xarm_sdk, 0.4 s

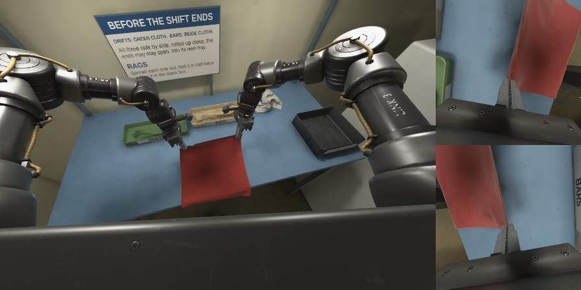R 536 -121 101, -18 15 -97, 97 20 -15, 2. L 483 136 97, -11 -23 -97, -97 -19 15, 2. Base. Head -3 57. Camera 120 -3 667, 54 -3 -84, -5 -100 0
right.set_servo_cartesian([535.9, -121.3, 100.6, -171.4, -10.2, 99.8])
right.set_gripper_position(14)
left.set_servo_cartesian([483.2, 135.8, 97.2, 171.0, -11.7, -77.3])
left.set_gripper_position(18)
base.move(0.0, 0.0, 0.0)
head.move(-2.9, 57.4)

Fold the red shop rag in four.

right.set_servo_cartesian([571.2, -114.3, 68.4, -175.6, -10.1, 100.4])
right.set_gripper_position(3)
left.set_servo_cartesian([519.0, 142.8, 66.2, 175.8, -11.7, -78.3])
left.set_gripper_position(0)
